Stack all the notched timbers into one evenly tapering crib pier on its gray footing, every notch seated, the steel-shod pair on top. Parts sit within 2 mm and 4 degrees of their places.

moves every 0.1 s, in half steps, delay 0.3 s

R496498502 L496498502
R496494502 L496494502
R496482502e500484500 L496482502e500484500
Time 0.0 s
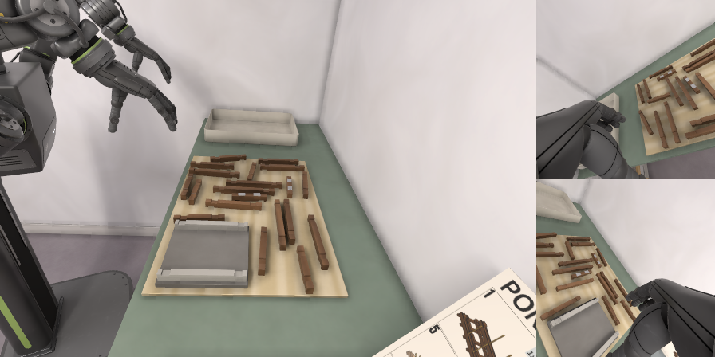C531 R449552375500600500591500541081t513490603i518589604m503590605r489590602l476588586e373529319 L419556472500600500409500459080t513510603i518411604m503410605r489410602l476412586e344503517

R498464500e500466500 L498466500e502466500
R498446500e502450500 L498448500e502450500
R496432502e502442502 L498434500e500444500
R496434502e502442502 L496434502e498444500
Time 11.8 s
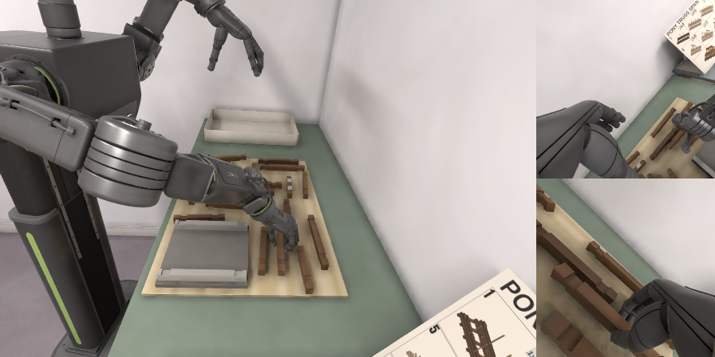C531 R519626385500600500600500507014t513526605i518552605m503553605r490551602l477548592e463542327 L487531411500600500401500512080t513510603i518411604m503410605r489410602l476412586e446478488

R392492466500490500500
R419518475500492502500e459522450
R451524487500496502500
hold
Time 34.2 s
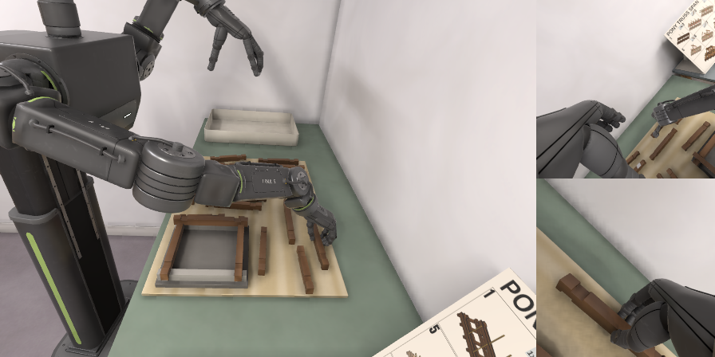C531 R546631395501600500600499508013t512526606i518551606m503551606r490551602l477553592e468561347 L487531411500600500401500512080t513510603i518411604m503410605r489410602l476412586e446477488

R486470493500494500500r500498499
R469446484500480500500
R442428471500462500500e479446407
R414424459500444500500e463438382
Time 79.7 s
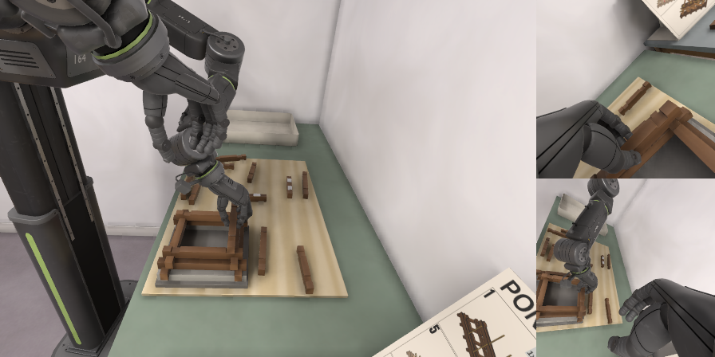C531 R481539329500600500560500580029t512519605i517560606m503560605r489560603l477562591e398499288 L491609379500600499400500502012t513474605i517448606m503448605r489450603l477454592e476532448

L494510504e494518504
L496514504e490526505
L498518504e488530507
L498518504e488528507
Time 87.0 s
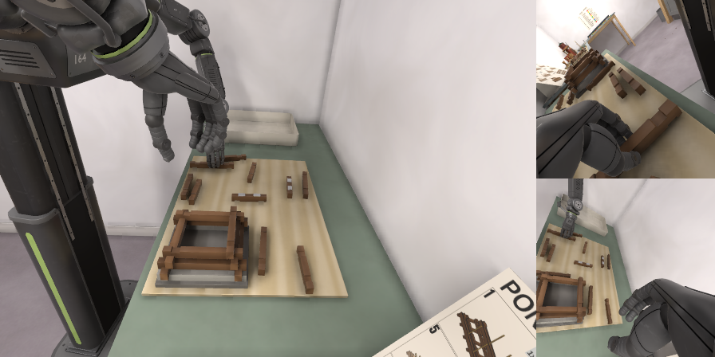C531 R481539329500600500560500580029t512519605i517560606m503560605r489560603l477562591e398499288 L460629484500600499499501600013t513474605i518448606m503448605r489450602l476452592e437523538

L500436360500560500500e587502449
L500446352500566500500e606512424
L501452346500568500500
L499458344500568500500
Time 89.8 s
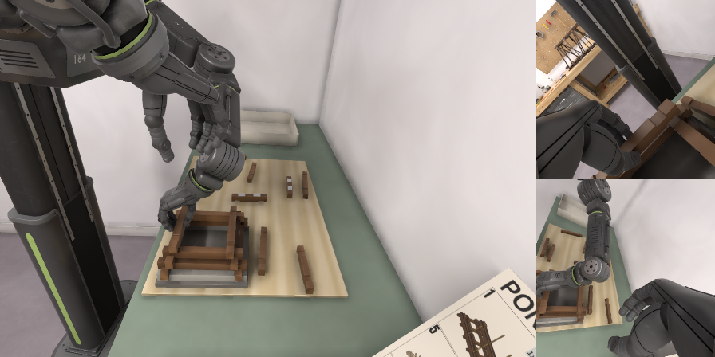C531 R481539329500600500560500580029t512519605i517560606m503560605r489560603l477562591e398499288 L461610377499600500600501496013t513474605i518448606m503448605r489450602l476452592e470538440

L498510502
hold
hold
hold
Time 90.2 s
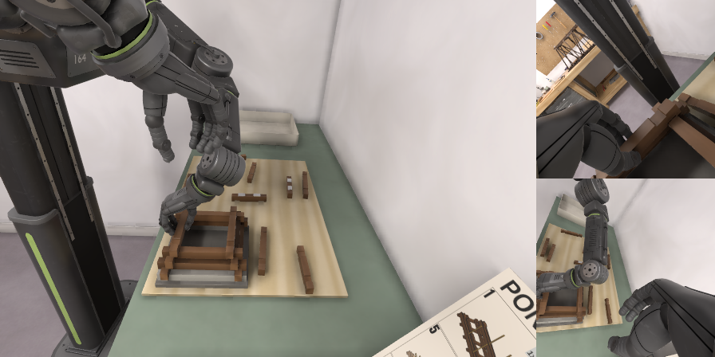C531 R481539329500600500560500580029t512519605i517560606m503560605r489560603l477562591e398499288 L461613377498600500600502496013t513474605i518448606m503448605r489450602l476452592e469539439

Lt499497499r500501500
Lt500499500i500501500r500501500
Lt500501500i500499500m500499500r500499500l500499500
L498498502t500501500i500498500m500498500r500498500l500498500
L498496502t500502500i500498500m500497500r500497500l500497500
L498490504t500503500i500497500m500497500r500497500l500497500
L502470506500496500500t500506500i500494500m500494500r500493500l500493500
L507450512500490500500t500502500i500498500m500498501r500496500l500493500
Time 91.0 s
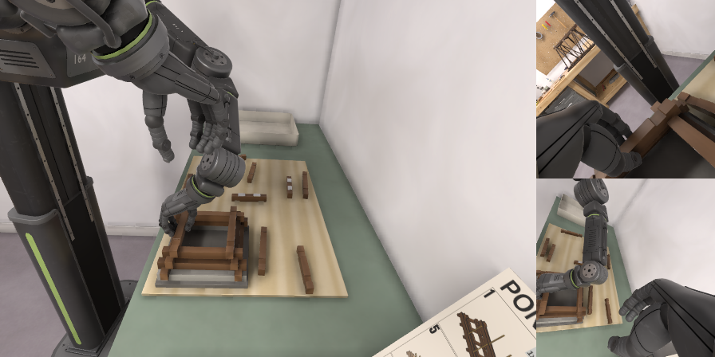C531 R481539329500600500560500580029t512519605i517560606m503560605r489560603l477562591e398499288 L461613377499600500600501496016t513475605i518446606m503446605r489449603l476450592e469540439

L528442534500468498500t500503500i500497500m500497501r500494500l500492500
L547448555500448498500l500494500e550470601
L564462570500430496500e547472623
L570476578500422496500
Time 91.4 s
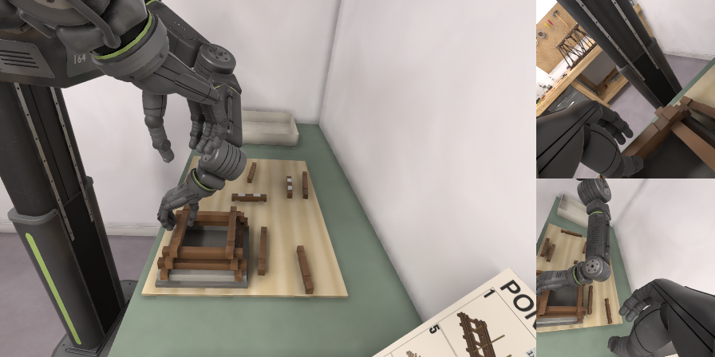C531 R481539329500600500560500580029t512519605i517560606m503560605r489560603l477562591e398499288 L463607379499600500600501502024t513479605i518442606m503442605r489443603l476443592e472537444

L572486580502420496500
L574494580502418496500
L574498580502418496500
L574502580504418496500e496482606
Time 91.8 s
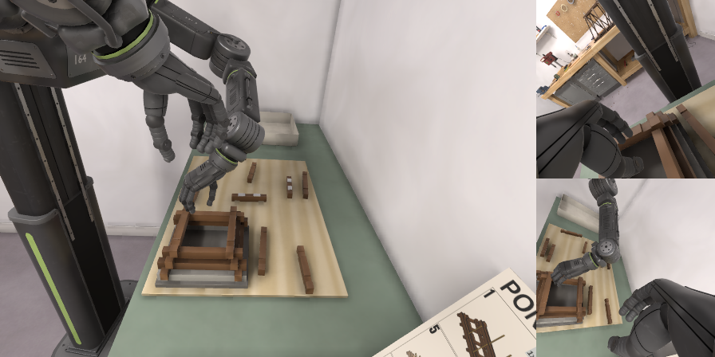C531 R481539329500600500560500580029t512519605i517560606m503560605r489560603l477562591e398499288 L474603391502600500591498541027t513481605i518441606m503441606r489440603l476439592e479533465

L573506582504418496500e492478598
L575508582506420496500
L576510580506420496500
L576512580506418496500
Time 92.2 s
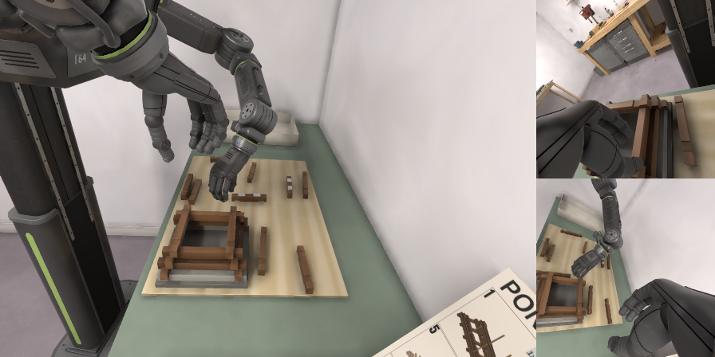C531 R481539329500600500560500580029t512519605i517560606m503560605r489560603l477562591e398499288 L486603403503600504562495578027t513481605i518441606m503441606r489440603l476439592e479530483

L574514580506418496500
L574514580506418498500e487480551
L574516580506418498500e490480541
L576518580506418498500e490480535
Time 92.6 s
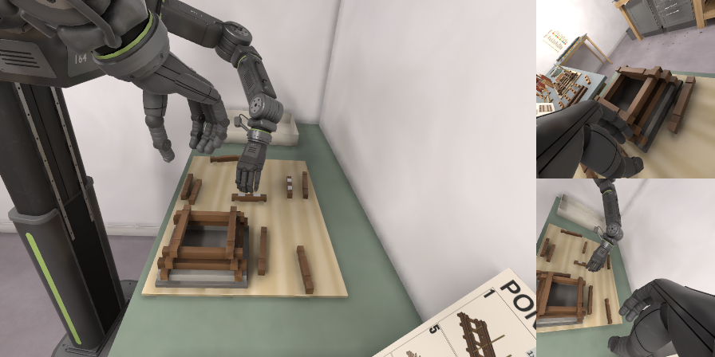C531 R481539329500600500560500580029t512519605i517560606m503560605r489560603l477562591e398499288 L499605417502600509521491597027t513481605i518441606m503441606r489440603l476439592e476527495

L576518580504418500500e490486529
L578520581502418500500
L576522580502418500500
L575524582502418500500
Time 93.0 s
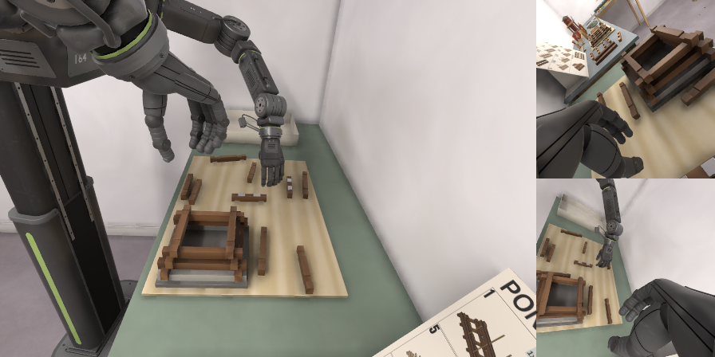C531 R481539329500600500560500580029t512519605i517560606m503560605r489560603l477562591e398499288 L511608430497599512475488596027t513481605i518441606m503441606r489440603l476439592e474524502

L575526582500418498500
L575526582498418496500
L573528582494418492500
L571532582495418488500
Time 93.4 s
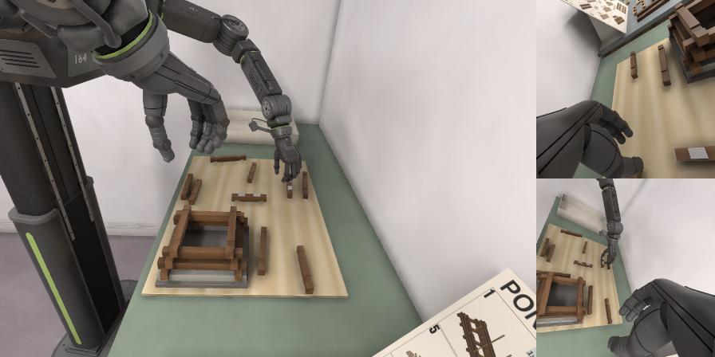C531 R481539329500600500560500580029t512519605i517560606m503560605r489560603l477562591e398499288 L524612443491599510435486575027t513481605i518441606m503441606r489440603l476439592e473525504

L570536580493420484500
L566540576495426484500
L553544563497438486500
L539544548499452488500
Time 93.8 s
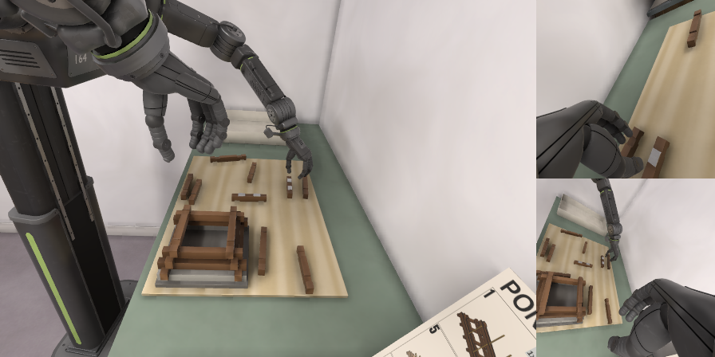C531 R481539329500600500560500580029t512519605i517560606m503560605r489560603l477562591e398499288 L536617455493600503408492538027t513481605i518441606m503441606r489440603l476439592e470531505

L522532527500470492500
L509518515
hold
hold
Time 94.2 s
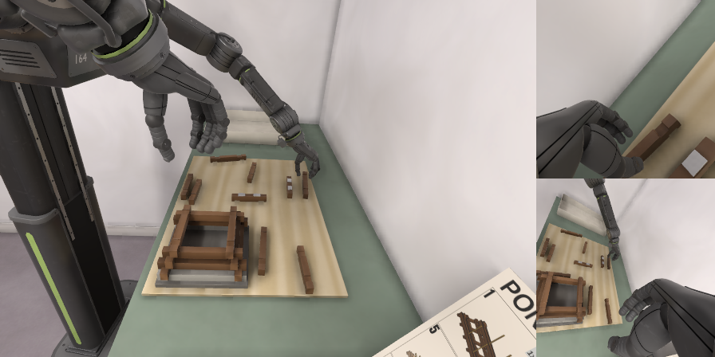C531 R481539329500600500560500580029t512519605i517560606m503560605r489560603l477562591e398499288 L544624464499600500400499510027t513481605i518441606m503441606r489440603l476439592e468539501

hold
L498518498500500498500t500495500i500504500m500504500r501504500l501503500
L500536496t500493500i500506500m500506500r501506500l501505500
L498540496t500493500i500507500m500506500r500506500
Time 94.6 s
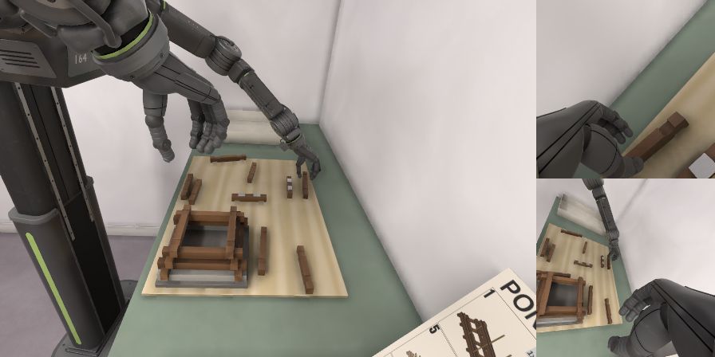C531 R481539329500600500560500580029t512519605i517560606m503560605r489560603l477562591e398499288 L545625465500600500400500507027t513481605i518441606m503441606r489440603l476439592e468540501

L498534498t500494500i500507500m500506500r500506500l500505500
Lt500494500i500507500m500506500r500506500l500505500
Lt500498499i499502499m500502499r500507499l500506500
L496504502t500495498i499503499r500505499l500507500
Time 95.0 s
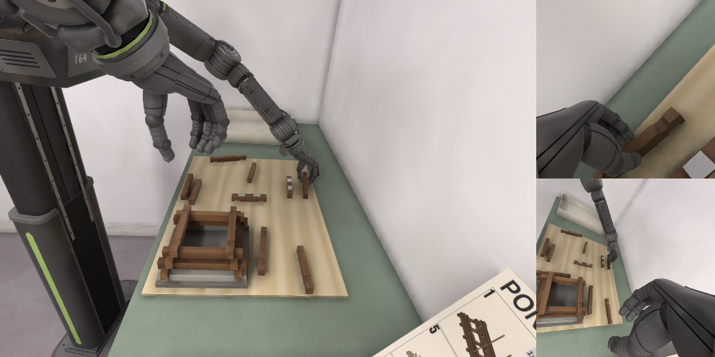C531 R481539329500600500560500580029t512519605i517560606m503560605r489560603l477562591e398499288 L545630464500600500400500507014t513474605i518448606m503447606r489447603l477444592e468543496

L494500500r500502499e504496496
L490482495498504500500i500502499e505484514
L483462485498510500500
L464440466500522500500
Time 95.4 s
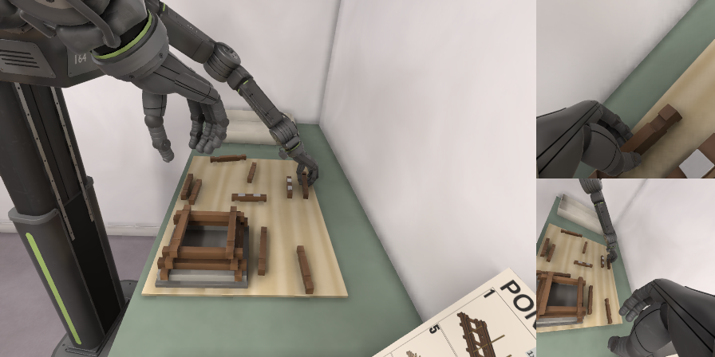C531 R481539329500600500560500580029t512519605i517560606m503560605r489560603l477562591e398499288 L545631464500600500400500507013t513475605i517449606m503449605r489450603l477452592e468543496

L441430443500536500500i500503499r501500500
L420428421500548500500
L407432407498556500500
L400438398498562502500
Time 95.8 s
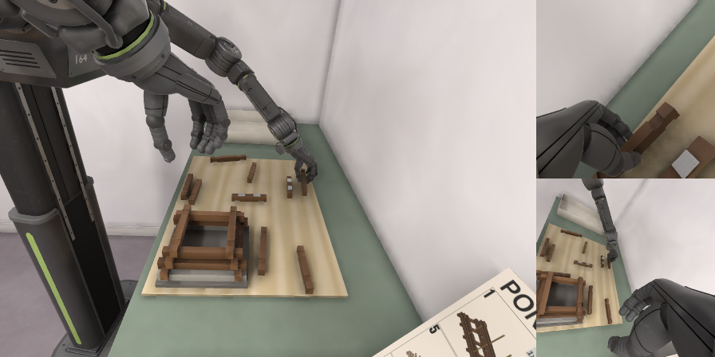C531 R481539329500600500560500580029t512519605i517560606m503560605r489560603l477562591e398499288 L541624459501600500401501517013t513474605i518448606m503449605r489450602l477453592e468539503

L396446396500564502500e509462515
L394452394500566502500e516464501
L392458394500566502500e523468487
L390462392498568502500e527472476
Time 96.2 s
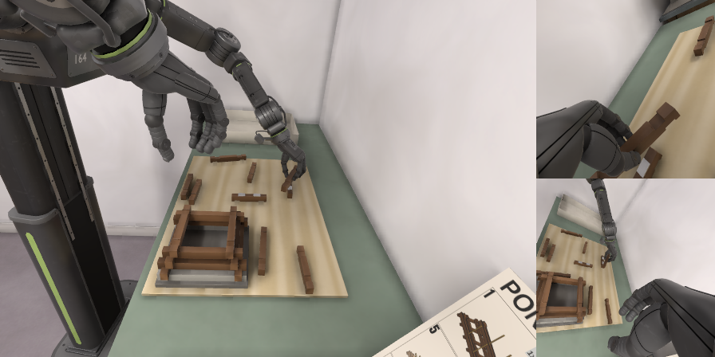C531 R481539329500600500560500580029t512519605i517560606m503560605r489560603l477562591e398499288 L526613443501600500412501548013t513474605i518448606m503449605r490450603l477453592e467533509

L390464390498568502500e532472466
L390468390498568502500e537474452
L390472390500568500500e542472438
L388478389500568500500
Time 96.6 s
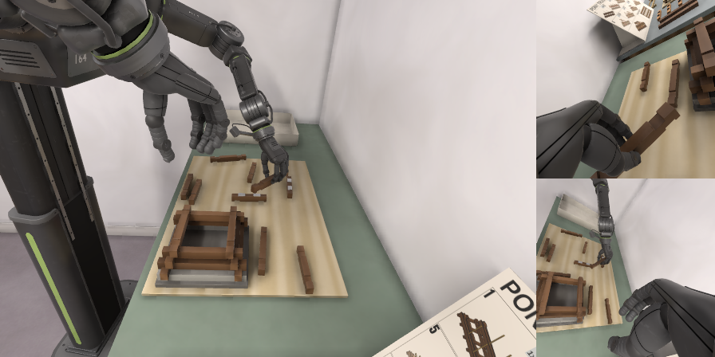C531 R481539329500600500560500580029t512519605i517560606m503560605r489560603l477562591e398499288 L509607425501600500436501576013t513474605i518448606m503449605r490450603l477453592e471528506

L390482390500568500500
L394490394500566502500
L401498402500562502500
L418510421500550500500
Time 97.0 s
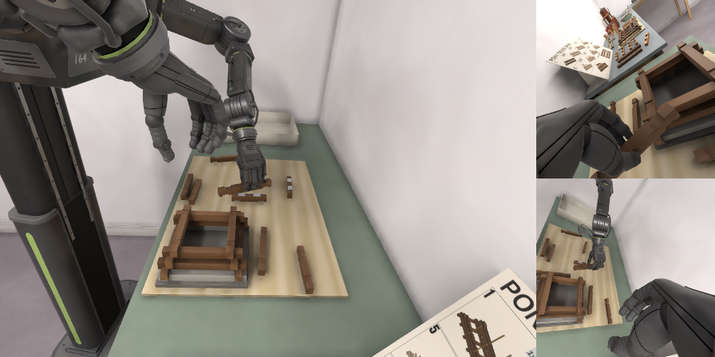C531 R481539329500600500560500580029t512519605i517560606m503560605r489560603l477562591e398499288 L491603407501600499468501595013t513474605i518448606m503449605r490450603l477453592e477525495

L439520442500536500500
L464518468498522500500
L481510487
hold
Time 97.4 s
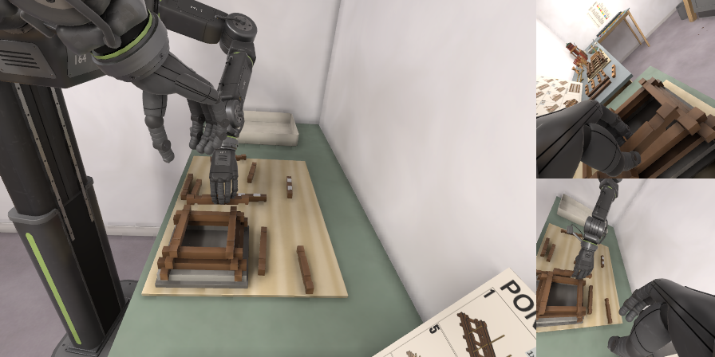C531 R481539329500600500560500580029t512519605i517560606m503560605r489560603l477562591e398499288 L478604393500600500498500600013t513474605i518448606m503449605r490450603l477453592e482523480

hold
hold
L498500502
L496502502
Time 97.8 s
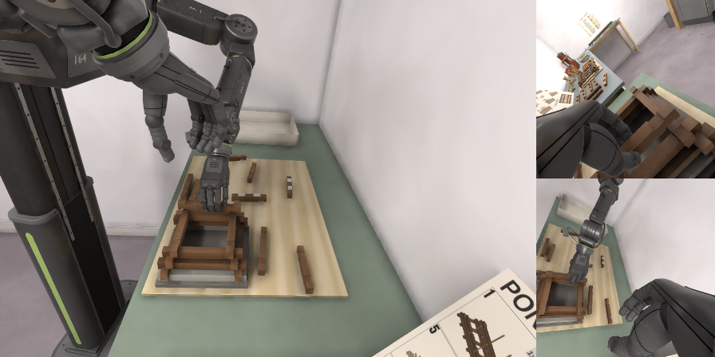C531 R481539329500600500560500580029t512519605i517560606m503560605r489560603l477562591e398499288 L476606391500600499503501600013t513474605i518448606m503449605r490450603l477453592e482523478

L494508506502496498500
L494514506502496496500
L496518506
L498518504
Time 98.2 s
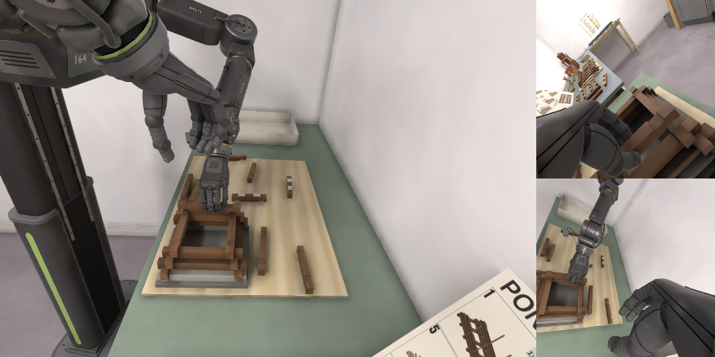C531 R481539329500600500560500580029t512519605i517560606m503560605r489560603l477562591e398499288 L475606391500600499502501600013t513474605i518448606m503449605r490450603l477453592e482524478

L498516504500498498500
L498512502
hold
hold
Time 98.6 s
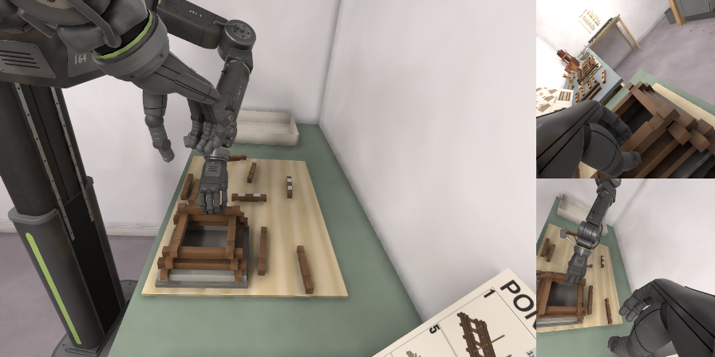C531 R481539329500600500560500580029t512519605i517560606m503560605r489560603l477562591e398499288 L475609391502600500501500600013t513474605i518448606m503449605r490450603l477453592e481527478

hold
Lt500497499i500502499r499500500
Lt500499500i500501500r499500500
Lt500501500i500499500m500499500r500499500l500499500
Lt500501500i500499500m500498500l500498500
L498498504t500502500i500498500m500497500r501498500l500497500
L500490506t500503500i500497500m500497500r501497500l500497500
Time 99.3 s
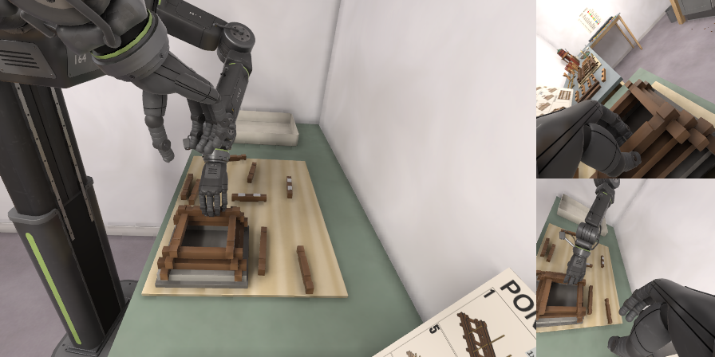C531 R481539329500600500560500580029t512519605i517560606m503560605r489560603l477562591e398499288 L475610391502600500500500600015t513476605i518448605m503448605r490449603l477452592e480528478

L502470504500496500500t500505500i500494500m500494500r500492500l500494500
L508448500500490500500t500501500i500498500m500498500r500496500l500492500e508472508
L520436495502472500500t500503500i500496500m500496500r499495500l500491500e503482512
L535434490504452502500l500493500e499496512
L547450487504436502500e494516504
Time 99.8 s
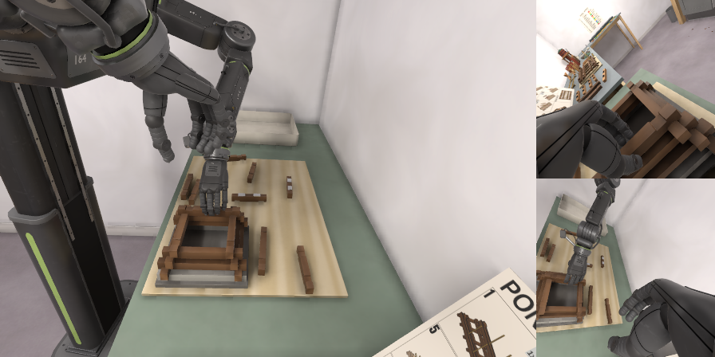C531 R481539329500600500560500580029t512519605i517560606m503560605r489560603l477562591e398499288 L476607391502600500498500600023t513479605i518443605m503443605r490443603l477446592e481526479

L555470483504426502500e493528490
L557490483504424502500
L559506483504422502500
L559518483504422502500
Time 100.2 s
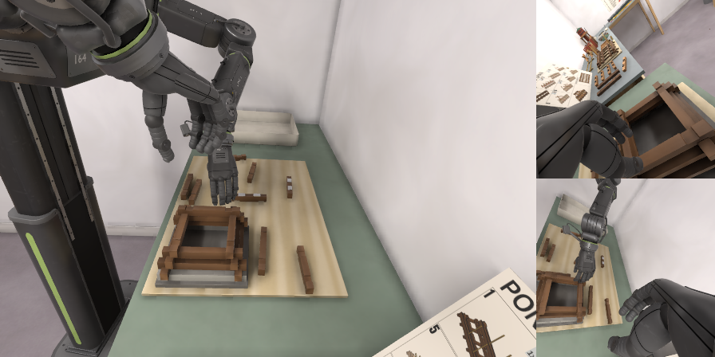C531 R481539329500600500560500580029t512519605i517560606m503560605r489560603l477562591e398499288 L482598389500600503468497595027t513481605i518441605m503441605r490441603l477439592e480527480

L559526483504422502500
L557536483504422502500
L557544483504422504500e480542431
L557554483502422504500e476540425
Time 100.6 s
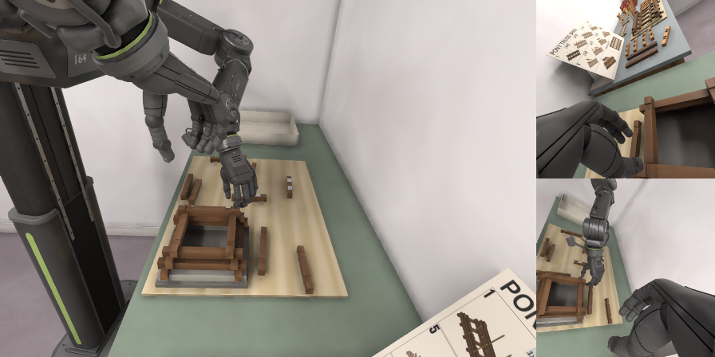C531 R481539329500600500560500580029t512519605i517560606m503560605r489560603l477562591e398499288 L492600386496600505431493572027t513481605i518441605m503441605r490441603l477439592e478534475

L557562483502422504500e471540416
L555576485502426504500e463542410
L549584487500434502500e451548407
L535584492500450502500e451544417
